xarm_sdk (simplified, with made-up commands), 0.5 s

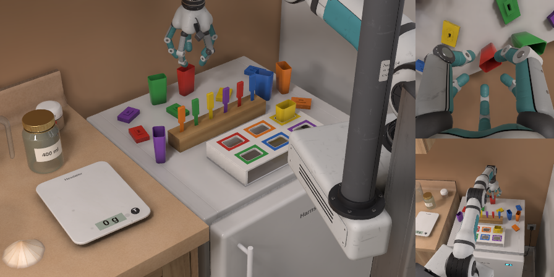R 782 243 124, 10 3 -99, 85 51 10, 61, tips 0 -39 146, 37 -12 147, 22 31 146, -23 31 147, -36 -12 147. Base. Camera -811 638 1001, 79 -22 -57, -27 -96 -1
arm.set_servo_cartesian([781.9, 243.3, 124.0, 174.2, 1.4, 121.0])
arm.set_gripper_position(327)
arm.move_thumb(0.0, -38.7, 146.5)
arm.move_index(36.6, -11.8, 146.5)
arm.move_middle(22.3, 31.3, 146.4)
arm.move_ring(-22.6, 30.9, 146.6)
arm.move_little(-36.4, -11.6, 146.6)
base.move(0.0, 0.0, 0.0)

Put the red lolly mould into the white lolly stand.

arm.set_servo_cartesian([798.7, 254.3, 107.3, 173.3, 1.5, 121.2])
arm.set_gripper_position(328)
arm.move_thumb(0.0, -38.8, 146.4)
arm.move_index(36.5, -11.7, 146.6)
arm.move_middle(22.4, 31.4, 146.4)
arm.move_ring(-22.2, 31.4, 146.5)
arm.move_little(-36.3, -11.6, 146.7)
base.move(-0.1, 0.0, 0.0)
